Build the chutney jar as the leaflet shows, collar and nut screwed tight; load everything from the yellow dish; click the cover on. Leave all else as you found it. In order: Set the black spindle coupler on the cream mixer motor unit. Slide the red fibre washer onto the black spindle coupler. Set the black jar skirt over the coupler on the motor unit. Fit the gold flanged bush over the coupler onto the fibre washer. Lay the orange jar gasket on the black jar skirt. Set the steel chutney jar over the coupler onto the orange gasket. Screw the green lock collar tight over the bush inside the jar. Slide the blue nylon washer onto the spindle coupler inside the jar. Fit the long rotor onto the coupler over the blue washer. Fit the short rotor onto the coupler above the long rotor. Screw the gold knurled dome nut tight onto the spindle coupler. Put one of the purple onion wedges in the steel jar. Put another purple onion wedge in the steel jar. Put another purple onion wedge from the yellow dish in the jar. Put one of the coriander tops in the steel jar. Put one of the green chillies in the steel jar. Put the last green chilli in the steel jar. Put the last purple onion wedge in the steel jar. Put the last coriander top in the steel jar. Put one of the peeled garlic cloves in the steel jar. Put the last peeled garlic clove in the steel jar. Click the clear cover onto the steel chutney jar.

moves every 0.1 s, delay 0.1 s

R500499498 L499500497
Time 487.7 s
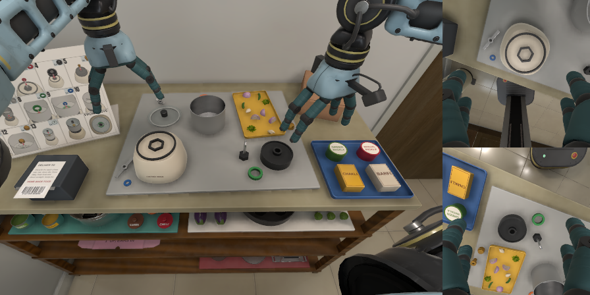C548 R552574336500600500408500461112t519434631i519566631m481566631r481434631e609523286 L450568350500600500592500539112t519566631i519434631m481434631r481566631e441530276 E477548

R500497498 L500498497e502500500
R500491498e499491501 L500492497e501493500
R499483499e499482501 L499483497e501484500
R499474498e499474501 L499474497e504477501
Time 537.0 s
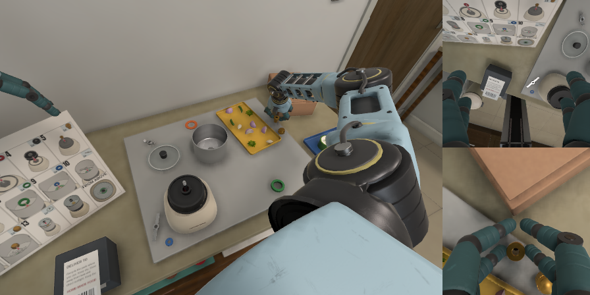C550 R562650420521590538587500451001t519494631i519511631m481518631r481480631e571564335 L406567320500600500569500572112t519566631i519434631m481434631r481566631e427529248 E454550

Ri500496500
Ri500495500
Ri500495500
Rt500504498i500496498m500494498r500505499
Ri500496497
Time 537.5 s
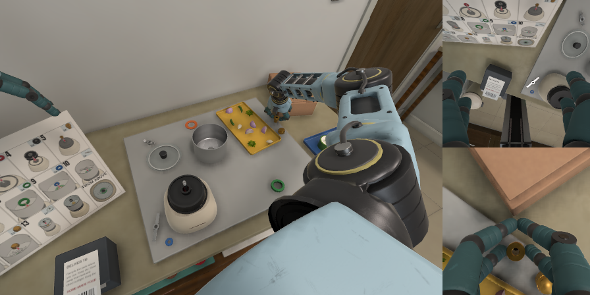C550 R562650420521590538587500451000t519495631i519508632m481517631r481481631e571564335 L406567320500600500569500572112t519566631i519434631m481434631r481566631e427529248 E454550

Rt500505498i500496497r500506498
R500497498i500495498
R500494498r500505499
R500488498r500505499
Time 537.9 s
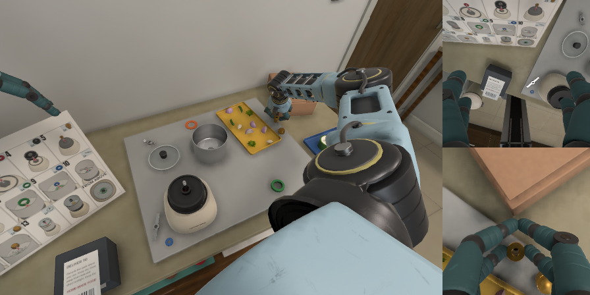C550 R562650420521590538587500451000t519496631i519509631m481517631r481481631e571564334 L406567320500600500569500572112t519566631i519434631m481434631r481566631e427529248 E454550

R500481498
R500478498
R500479498t500503499i500495498
R500484498
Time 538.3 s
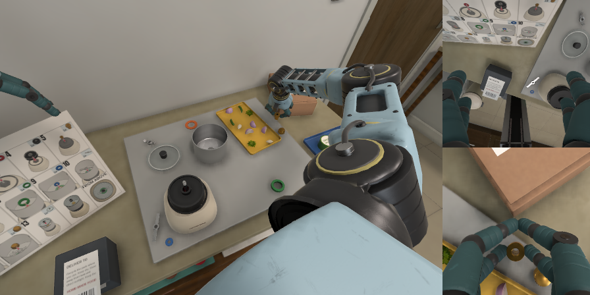C550 R561644420521590538587500451000t519496631i519508631m481517631r481481631e573561334 L406567320500600500569500572112t519566631i519434631m481434631r481566631e427529248 E454550

hold
Ri500496498
hold
hold
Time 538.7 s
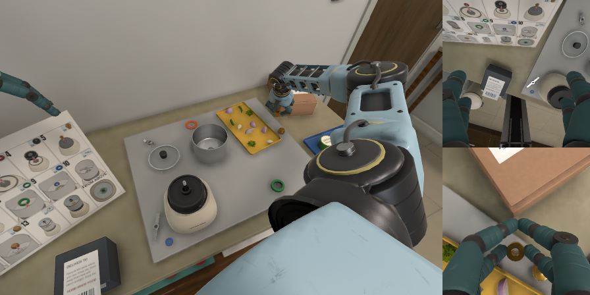C550 R562642420521590538587500451000t519496631i519509631m481517631r481481631e574560333 L406567320500600500569500572112t519566631i519434631m481434631r481566631e427529248 E454550

R500489498t500502499
R498478496
R489466488
R477460477t500502498
R461463462
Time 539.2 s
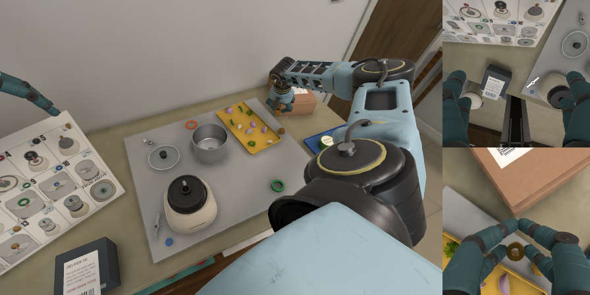C550 R560636419521590538587500451000t519496631i519509631m481517631r481481631e578556331 L406567320500600500569500572112t519566631i519434631m481434631r481566631e427529248 E454550

R449470450
R441475442
R438478437
R437479435499500501500
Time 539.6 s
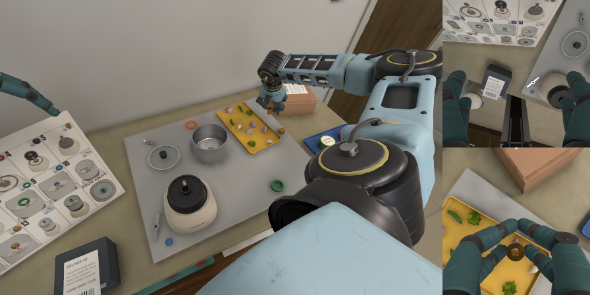C550 R544627404521590538587500451000t519495630i519508631m481517631r481481631e582552329 L406567320500600500569500573112t519566631i519434631m481434631r481566631e427529248 E454550

R438480433
R439480432
R440480431
R442480430500500501500i500497498
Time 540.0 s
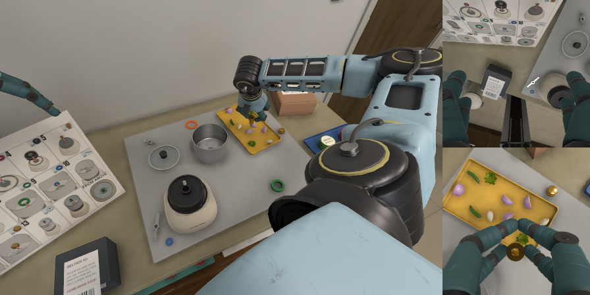C550 R525620384521590538587501451000t519495630i519508631m481517631r481481631e580553330 L406567320500600500569500572112t519566631i519434631m481434631r481566631e428529248 E454550

R443480429
R444480428e465519520
R445480427e454521522
R447480426e444522522
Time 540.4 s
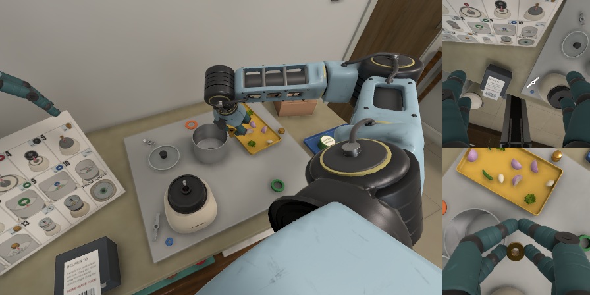C550 R507614363520590539587502452000t519496630i519509630m481517631r481481631e571558336 L406567320500600500569500572112t519566631i519434631m481434631r481566631e428529248 E454550

R448480425499500500500e435519521
R449480424e428509520
R451480425e422494517
R456482431500500500500e423482512
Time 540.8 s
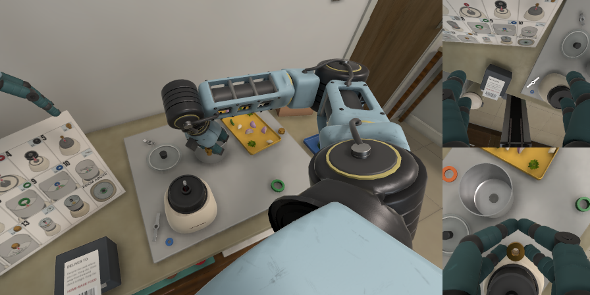C550 R491609340519590538587502451000t519496630i519509630m481517631r481481631e550562342 L406567320500600500569500573112t519566631i519434631m481434631r481566631e428529248 E454550

R464486440e432479506
R474494455e447480501
R483502468e463483499
R490504481
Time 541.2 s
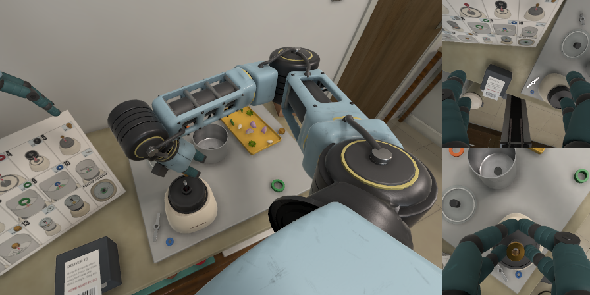C550 R481605323519590539588502452000t519496630i519509630m481517631r481481631e532556344 L406567320500600500569500573112t519566631i519434631m481434631r481566631e428529249 E454550

hold
hold
R500500498
hold
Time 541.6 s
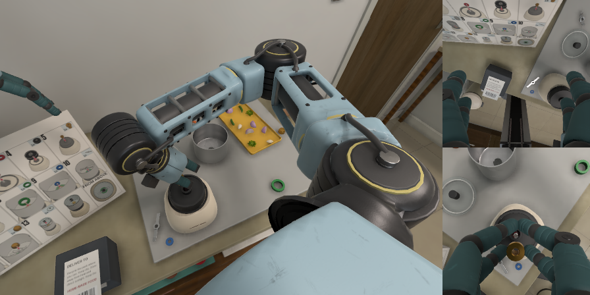C550 R479606320520590538587502451000t519496630i519509630m481517631r481481631e529555343 L406567320500600500569500572112t519566631i519434631m481434631r481566631e428529248 E454550

hold
R503504504499500501500e508496501
R506508509e513491502
R506511510e513490502
R505513507e508493501
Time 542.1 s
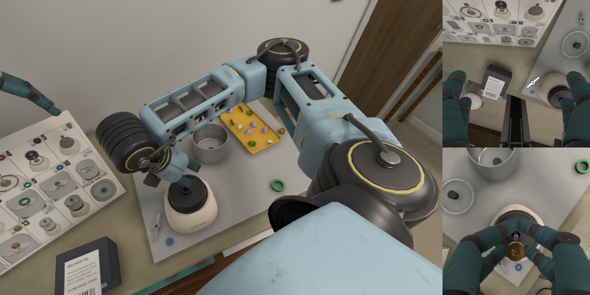C550 R480608322519591537587502451000t519496630i519509630m481517631r481481631e532553344 L406567320500600500569500573112t519566631i519434631m481434631r481566631e428529248 E454550

R503516504500500501500e505494501
R501521501
R500528499
R500533498i500497499
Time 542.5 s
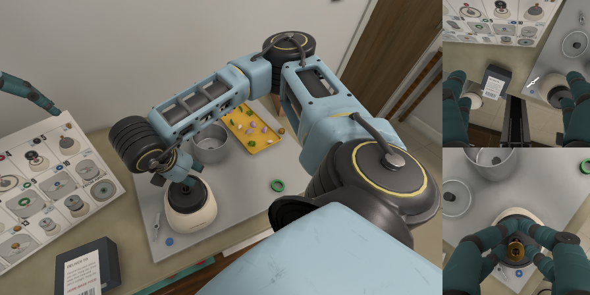C550 R480613323519591537587502451000t519496630i519509630m481517631r481481631e533552344 L406567320500600500569500572112t519566631i519434631m481434631r481566631e428529248 E454550

R500531498
R501524498
R501514498
Rt500501500
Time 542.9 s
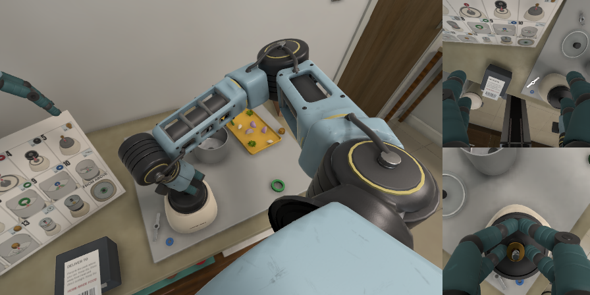C550 R480623323519591537587502451000t519496630i519509630m481517631r481481631e532556344 L406567320500600500569500572112t519566631i519434631m481434631r481566631e428529248 E454550

Rt500496500i500501500m500498499r500503499
Rt500487501i500510501m500502500r500499500
Rt500482501i500515501m500506500r500497500
R500500499r500497500
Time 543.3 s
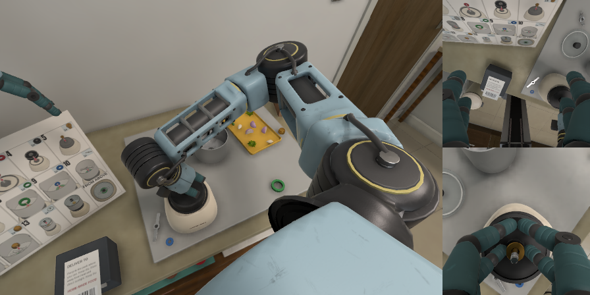C550 R480624323518591537587503451010t519487631i519513631m481518631r481480631e532556344 L406567320500600500569500573112t519566631i519434631m481434631r481566631e428529248 E454550

R500500499t500492500r500497500
hold
Ri500501500
hold
